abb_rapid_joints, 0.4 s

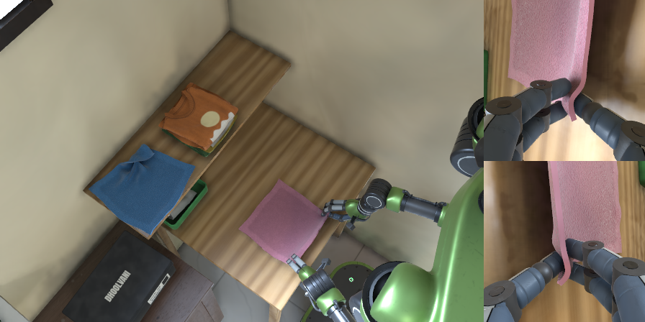R joints -8 -33 110 14 -67 -10, 347 -125 840, 72 33 -61, 65 0 76, 0, tips 0 -6 147, 12 7 148, -12 7 147. L joints -24 -31 110 9 -66 10, 349 89 842, 73 -29 -62, -65 0 -76, 0, tips 0 11 146, 12 -3 148, -12 -3 148. Torso joints 738. Base. Camera 188 499 2493, 29 -34 -90, -81 -58 -4
T_ROB_R: MoveAbsJ [-8.4,-32.8,109.8,14.2,-67.4,-9.7], vmax, fine, tool0;
T_ROB_R: g_MoveTo 0.0;
T_ROB_R: Set_thumb [0.0,-6.1,146.7];
T_ROB_R: Set_index [11.5,6.5,147.8];
T_ROB_R: Set_middle [-11.5,6.5,147.2];
T_ROB_L: MoveAbsJ [-24.1,-31.2,109.6,9.0,-65.5,9.6], vmax, fine, tool0;
T_ROB_L: g_MoveTo 0.0;
T_ROB_L: Set_thumb [0.0,10.7,146.3];
T_ROB_L: Set_index [11.5,-2.6,147.5];
T_ROB_L: Set_middle [-11.5,-2.7,147.7];
Set_torso [737.8];
Set_base [0.0,0.0,0.0];

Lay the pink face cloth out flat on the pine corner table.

T_ROB_R: MoveAbsJ [-8.9,-33.6,108.3,14.5,-66.6,-9.5], vmax, fine, tool0;
T_ROB_R: Set_thumb [0.0,8.7,140.2];
T_ROB_R: Set_index [11.5,-4.7,142.7];
T_ROB_R: Set_middle [-11.5,-3.6,142.5];
T_ROB_L: MoveAbsJ [-25.3,-31.9,108.1,9.5,-64.7,10.6], vmax, fine, tool0;
T_ROB_L: Set_thumb [0.0,-3.7,140.2];
T_ROB_L: Set_index [11.5,8.4,142.6];
T_ROB_L: Set_middle [-11.5,8.2,142.7];
